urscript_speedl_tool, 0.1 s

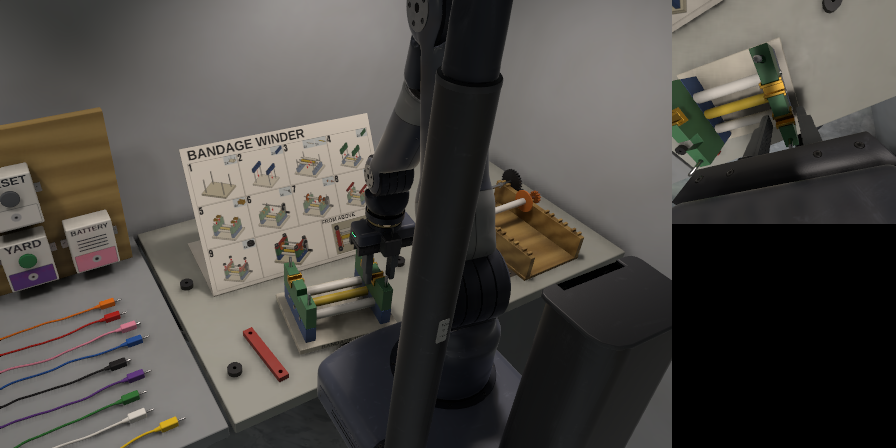R 108 747 869, 0 100 0, 94 0 35, 37. Base. Camera 851, 2 59 81, 100 -4 0

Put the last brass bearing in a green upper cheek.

speedl(in_tool([-0.010, 0.156, -0.063, 0.00, 0.00, 0.79]), a=5)
rq_move(170)
set_base([0.000, 0.000, 0.00])
